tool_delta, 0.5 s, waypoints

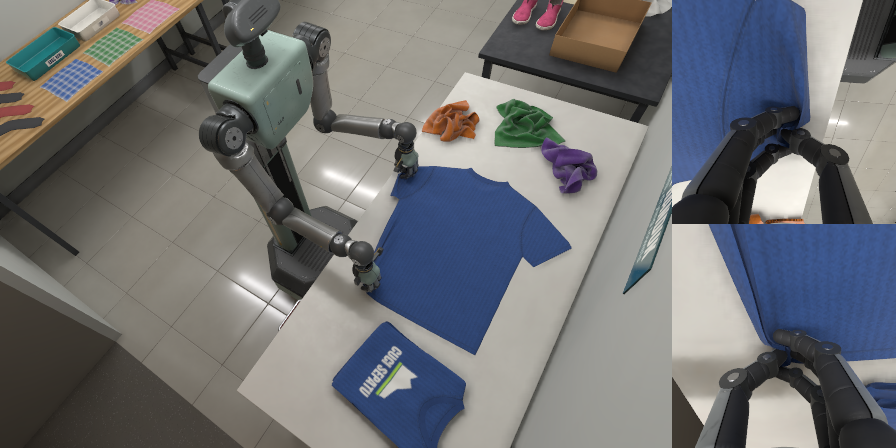R -87 1433 641, 0 100 1, 83 0 -57, 1, tips 0 -5 144, 23 -2 144, 0 13 148, -23 -7 141. L 88 1432 1120, 0 100 0, -83 0 56, 0, tips 0 5 143, 23 7 142, 0 -13 148, -23 7 141. Base. Camera 2266, -12 84 53, 99 14 0

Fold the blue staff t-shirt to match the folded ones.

R499459499500499501499t500520488i500492496m500483493r500500500 L500541499500500500500t500482489i500505498m500518493r500501500 B500500500
